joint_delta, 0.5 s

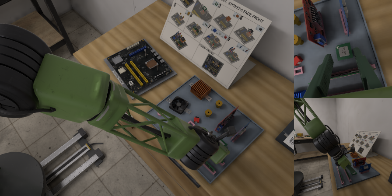R joints 16 68 69 -121 -27 -93, 1147 -216 40, 51 26 -82, 45 -89 0, 43. Torso joints 806. Base. Camera 896 -484 850, 5 53 -84, 98 -20 -8

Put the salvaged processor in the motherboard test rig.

R504497512686483329507 B500500500
